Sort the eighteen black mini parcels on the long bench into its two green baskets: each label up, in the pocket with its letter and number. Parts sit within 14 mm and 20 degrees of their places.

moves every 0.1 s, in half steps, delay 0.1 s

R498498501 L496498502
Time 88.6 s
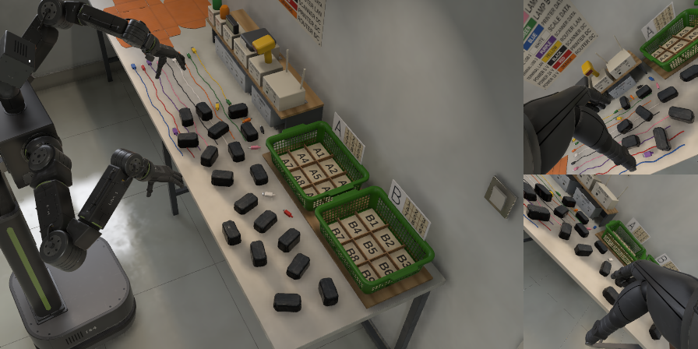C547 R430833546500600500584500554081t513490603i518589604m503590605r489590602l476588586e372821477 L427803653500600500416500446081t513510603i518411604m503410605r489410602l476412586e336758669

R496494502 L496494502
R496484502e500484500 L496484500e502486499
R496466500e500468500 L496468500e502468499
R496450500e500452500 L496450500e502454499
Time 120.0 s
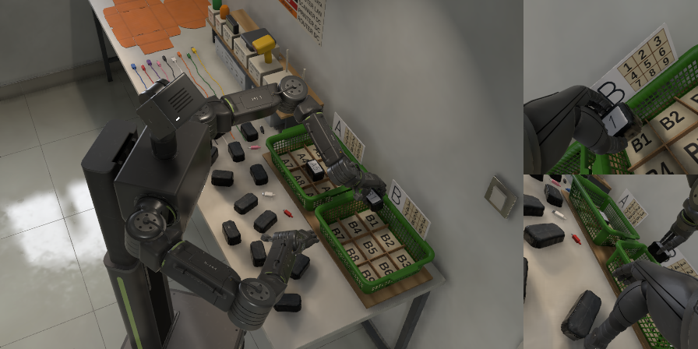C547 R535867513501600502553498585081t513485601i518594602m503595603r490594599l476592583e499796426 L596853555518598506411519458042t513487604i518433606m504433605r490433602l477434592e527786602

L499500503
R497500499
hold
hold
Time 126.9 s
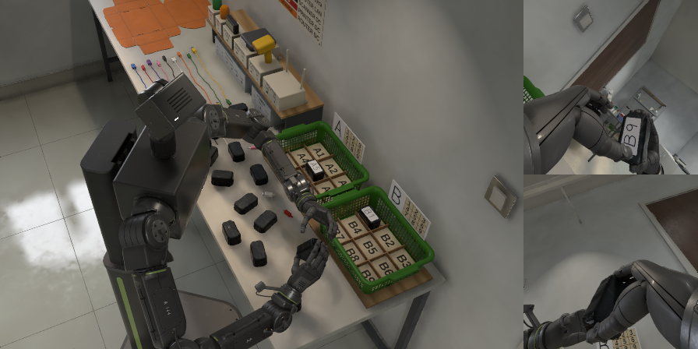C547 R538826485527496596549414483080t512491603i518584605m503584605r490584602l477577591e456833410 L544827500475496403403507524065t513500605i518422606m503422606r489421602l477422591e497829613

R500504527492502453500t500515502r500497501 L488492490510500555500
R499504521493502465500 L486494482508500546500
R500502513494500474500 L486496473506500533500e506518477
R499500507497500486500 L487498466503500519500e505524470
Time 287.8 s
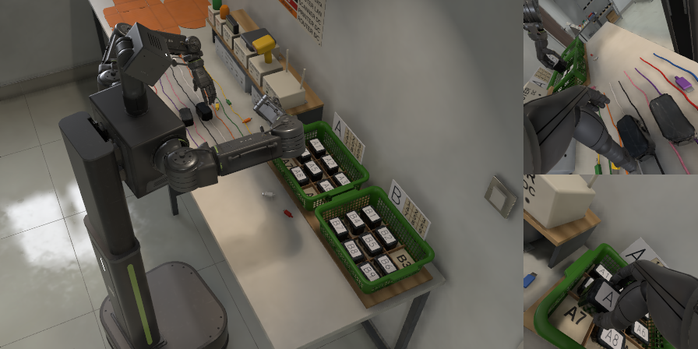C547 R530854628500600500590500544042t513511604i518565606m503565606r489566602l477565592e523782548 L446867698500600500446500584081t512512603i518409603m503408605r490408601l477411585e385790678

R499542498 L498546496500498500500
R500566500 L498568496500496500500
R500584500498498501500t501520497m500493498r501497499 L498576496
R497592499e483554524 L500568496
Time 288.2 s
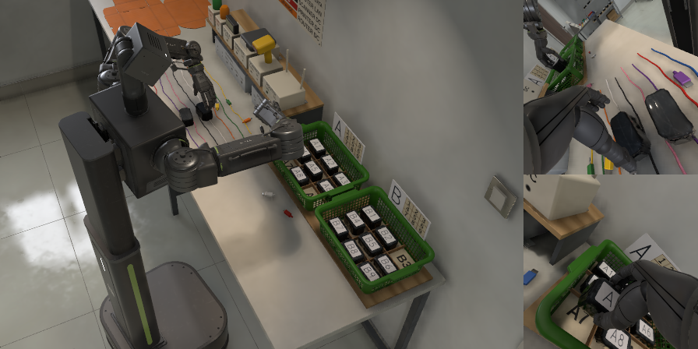C547 R530862628500600499590500544042t513511604i518565606m503565606r489566602l477565592e522789550 L446876698500600500445500583081t512512603i518409603m503408605r490408601l477411585e389795677

R498582496 L501548497t500493502i500505502m500507501r500506501l500505503
R498564496 L499526498t500488502i500510502m500512501r500511501l500509505
R498544496t500510499i500495499m500497499r500499500 Lt500488501i500511501m500512500r500511501l500509505
R498524496t499500500i500499500m500500501r499500500 L498500496t500497501i500496499m500511500r500511500l500510504
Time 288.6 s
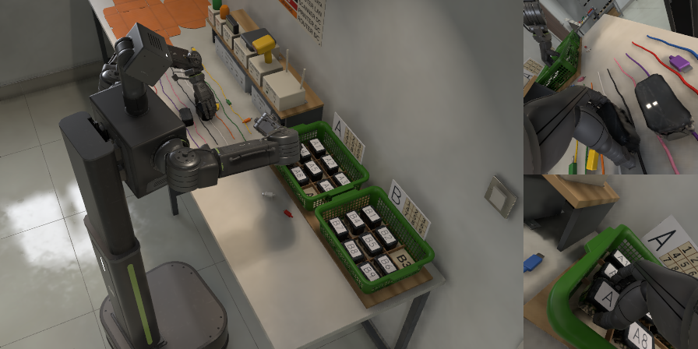C547 R530876628500600498589501545041t513511605i518565606m503565605r490565602l477565592e519796552 L446885698500600500445500583077t513505604i518415605m503416606r490416602l477417588e391799677

R499510498t500499500i500501500m500501500r500501500l500501500 Lt500495501i500501501m500499500r500504500l500502501
Rt500499500i500502500m500502500r500502500l500502500 Lt500486502i500505501m500500501r500501500
R499492498t500499500i500503500m500502500r500503500l500503500 L498490496t500477502i500513502m500501500r500501500
R498478496t500498500i500503500m500503500r500503500l500504500 L498474496t500478502m500505500
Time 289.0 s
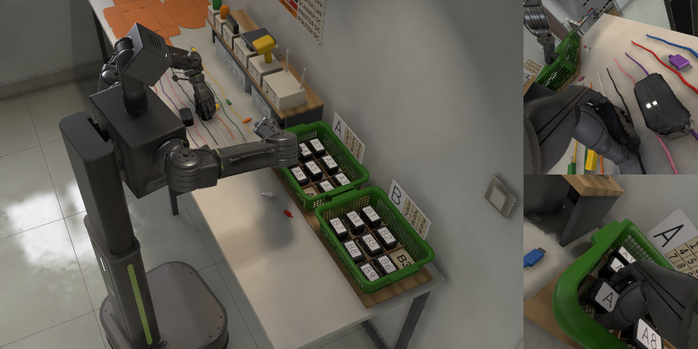C547 R529879628500600499589501545046t513508605i518567606m503567606r490567602l477566592e519797552 L446885698500600500445500583075t513504604i518416605m503416606r490419602l477420590e391799677

R500458496t500497500i500503500m500504500r500504500l500504500 L502448495t500480501m500507500r500504501l500501500
R500438496t500498500i500503500e510462497 L507420492497498499500
R500422496505498502500t499500500l500503500 L520398478489492497500
R499412494513494507500i500501500 L542382459478486493500t499481501r501503500e483456506
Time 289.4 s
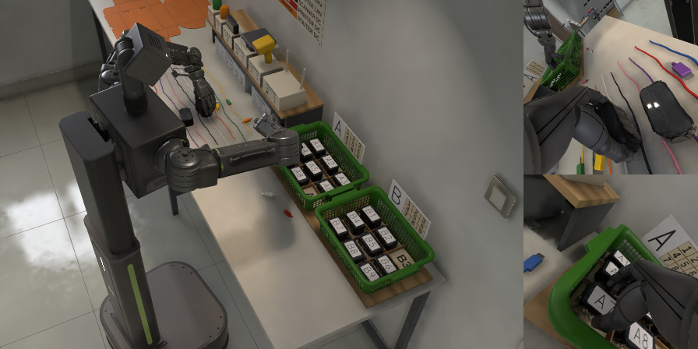C547 R529871628500600499589501545052t513506605i518570606m503571606r489571602l477570592e521791550 L447875697500600499444501583074t513503605i518417605m503417605r489419602l477422590e386793678

R497420490526486516500t500502500l500502500 L560376442469480491500
R498440487540480525500t500501500 L571374432463476490500
R497462486549476531500t500494500i500506500m500506500r500507500l500506499 L577376427460474487500
R495472485555474533500t500493500i500508500m500508500r500508500l500507498 L582380422457472486500
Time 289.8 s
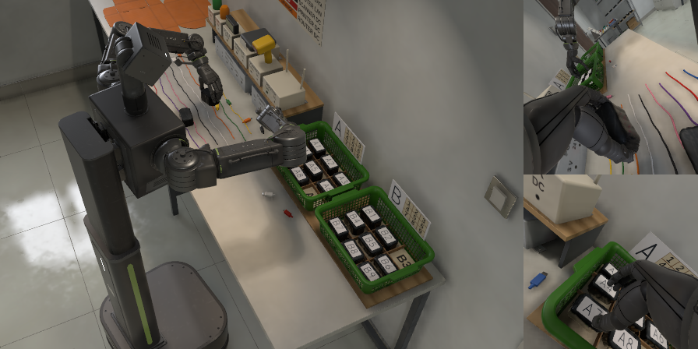C547 R529858628489598515585501552051t513507605i518571606m503571606r489571602l477573592e527787536 L458854687507598482435518574074t513503605i518417605m503417605r490418602l477421590e383787678

R491474482557472532500 L585390416453470488500
R489472479557472529500e507536404 L590404407449466488500
R485468474559474528500e500540403 L591432397445462490500
R482464469562476525500t500499500e492552410 L594464385440458492500
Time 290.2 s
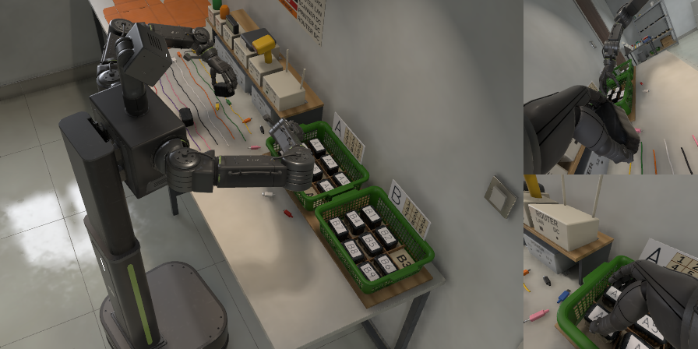C547 R527853626468585542575496565065t513501605i518579606m503579606r489579602l477580590e529793519 L473835672520589459425541552074t513503605i518417605m503417605r490418602l477421590e383785678

R475460464564478524500 L588492379436458494500
R472456458565482521500 L577512378433460496500
R466452455566484520500 L557516388428464496500
R463450449568488519500 L538508398425466493500
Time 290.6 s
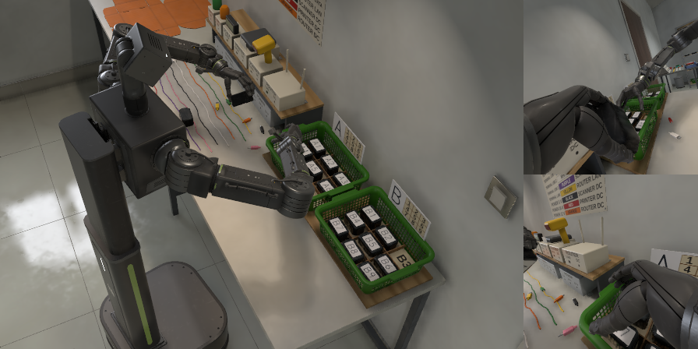C547 R522845621451559564568480570066t513500605i518579606m503579606r489579602l477580590e524806503 L489833651535567435418556514074t512503605i518417605m503417605r490418602l477421590e387794677

R459450447567492517500 L520494411423470490500
R459452447565494516500 L506482420424474487500
R461456450559498515500 L499474433430478486500
R465462457552498514500 L494472445437482487500
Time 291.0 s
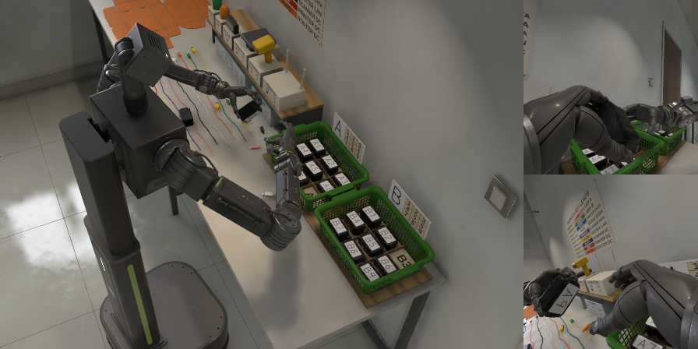C547 R515835613443526578567461562066t513500605i518579606m503579606r489579602l477580590e513823491 L493830635550531419422557474074t512503605i518417605m503417605r490418602l477421590e384811672

R472470467542500512500 L492474457449486488500e485568465
R478478475532498510500 L493480468460488491500
R485486483522500507500 L494486480475492495500
R491494491 L496494488487496497500
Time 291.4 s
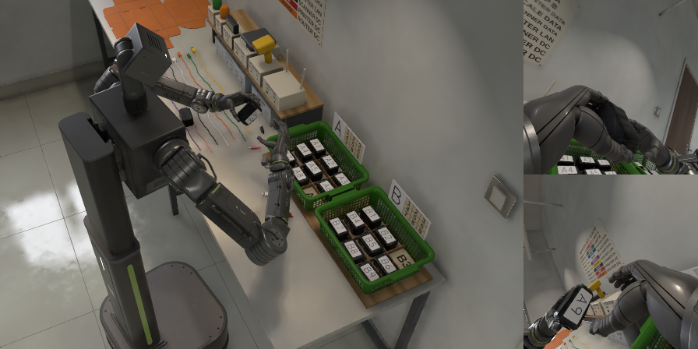C547 R510828607441503581570451552066t513500605i518579606m503579606r489579602l477580590e506830489 L493825627558504419429551452074t512503605i518417605m503417605r490418602l477421590e381821667

hold
L498498496497500499500
L497498499
hold
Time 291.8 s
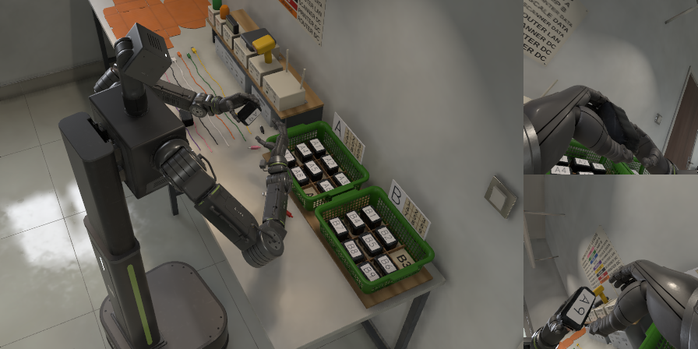C547 R510828607442500581571451551066t513500605i518579606m503579606r489579602l477580590e506831489 L493824627559500419430550449074t512503605i518417605m503417605r490418602l477421590e381822667

R497498499499500503500r500498500l500499501 L499500498503500496500
R496498500495500507500t500506500i500498500m500499499 L501500493506500490500
R494498501489498514500t500501500i500499500 L503502489511500483500
R494498501484498522500t500504500i500498500m500499500 L504502487519500475500
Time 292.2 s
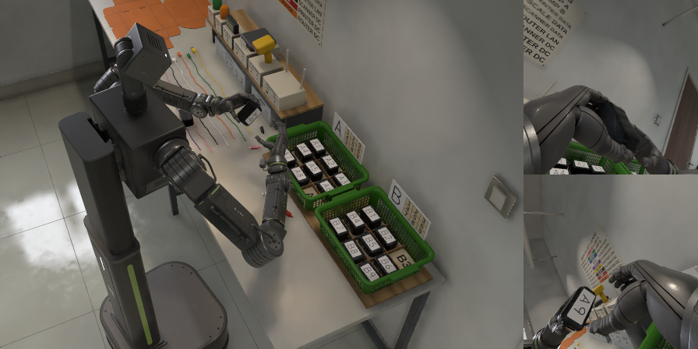C547 R509828607441500581572455552062t513503605i518578606m503578605r489577602l477578590e506830488 L493824626559499419432555450074t512503605i518417605m503417605r490418602l477421590e382823666

R492496502479500529500t500510500i500494500m500496500 L507504483525500465500
R490494503473500536500t500501500i500499500m500499500 L511504478530500458500
R488494504470500542500t500497500 L512506476535500451500t501481501i499509501r500504501
R488494504466500547500 L513506473537500450500
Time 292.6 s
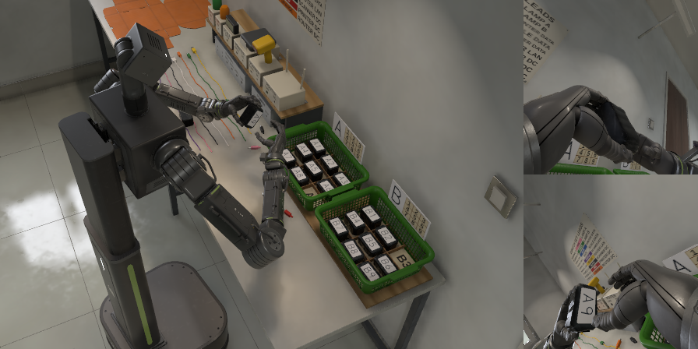C547 R508827608441500581579479557058t513506605i518575606m503576605r489577602l477578590e506829486 L495825623559499419448577462074t512503605i518417605m503417605r490418602l477421590e389827664

R487494505464500548500 L511506474535502451500
R487494505466498547500 L509504478532502457500
R484494508471498540500 L507504483525502465500
R480494517476500532500 L504502487519500475500
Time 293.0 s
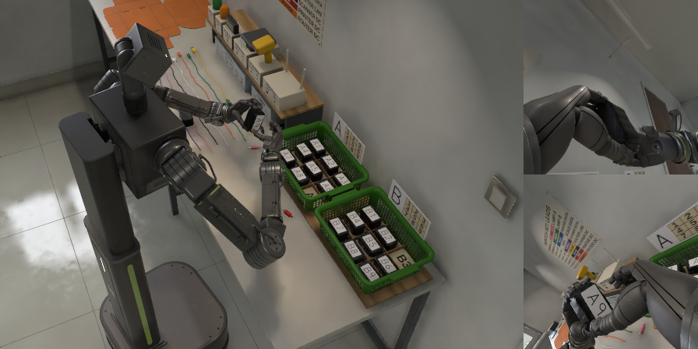C547 R506827609441500581580514559061t513502605i518576606m503577605r489577602l477578590e507828486 L497826619558500418472594480074t513503605i517417605m503417605r489419602l477421590e397830661

R477496525484500522500 L503500492511500483500
R476496528
R481498523t500504500i500496500m500494501r500494500l500491501
R486498516t500509500i500490500m500489501r500488500l500485501
